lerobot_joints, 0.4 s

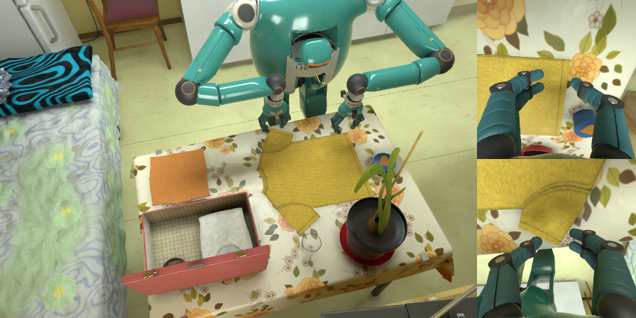R joints 55 58 -72 141 -120 89 3, 244 -168 65, 1 0 -100, 0 -100 0, 42, tips 0 -31 145, 12 28 146, -12 28 146. L joints 64 46 -72 124 66 -89 0, 312 100 69, 1 0 -100, 0 100 0, 42, tips 0 31 145, 12 -27 146, -12 -27 146. Torso joints 486. Base. Camera 1165 -416 1290, -55 6 -84, 18 98 -5
{"right_j1.pos": 55.2, "right_j2.pos": 58.5, "right_j3.pos": -71.9, "right_j4.pos": 140.6, "right_j5.pos": -119.8, "right_j6.pos": 88.7, "right_j7.pos": 2.5, "right_grip.pos": 33, "right_thumb_x.pos": 0.0, "right_thumb_y.pos": -31.4, "right_thumb_z.pos": 145.3, "right_index_x.pos": 11.5, "right_index_y.pos": 27.8, "right_index_z.pos": 146.3, "right_middle_x.pos": -11.5, "right_middle_y.pos": 27.8, "right_middle_z.pos": 146.4, "left_j1.pos": 64.4, "left_j2.pos": 45.7, "left_j3.pos": -72.1, "left_j4.pos": 124.3, "left_j5.pos": 65.8, "left_j6.pos": -89.0, "left_j7.pos": 0.1, "left_grip.pos": 33, "left_thumb_x.pos": 0.0, "left_thumb_y.pos": 31.2, "left_thumb_z.pos": 145.2, "left_index_x.pos": 11.5, "left_index_y.pos": -27.4, "left_index_z.pos": 146.2, "left_middle_x.pos": -11.5, "left_middle_y.pos": -27.4, "left_middle_z.pos": 146.2, "t1.pos": 485.6, "forward.pos": 0.0, "left.pos": 0.0, "turn_left.pos": 0.0}

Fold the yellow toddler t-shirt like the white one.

{"right_j1.pos": 53.3, "right_j2.pos": 56.8, "right_j3.pos": -73.8, "right_j4.pos": 140.4, "right_j5.pos": -123.5, "right_j6.pos": 88.8, "right_j7.pos": 3.7, "right_grip.pos": 35, "right_thumb_x.pos": 0.0, "right_thumb_y.pos": -31.4, "right_thumb_z.pos": 145.4, "right_index_x.pos": 11.5, "right_index_y.pos": 30.2, "right_index_z.pos": 146.5, "right_middle_x.pos": -11.5, "right_middle_y.pos": 30.1, "right_middle_z.pos": 146.5, "left_j1.pos": 63.4, "left_j2.pos": 44.1, "left_j3.pos": -73.4, "left_j4.pos": 122.8, "left_j5.pos": 63.6, "left_j6.pos": -88.1, "left_j7.pos": 0.1, "left_grip.pos": 34, "left_thumb_x.pos": 0.0, "left_thumb_y.pos": 31.2, "left_thumb_z.pos": 145.4, "left_index_x.pos": 11.5, "left_index_y.pos": -29.9, "left_index_z.pos": 146.4, "left_middle_x.pos": -11.5, "left_middle_y.pos": -29.9, "left_middle_z.pos": 146.4, "t1.pos": 485.6, "forward.pos": 0.0, "left.pos": -0.2, "turn_left.pos": 0.0}
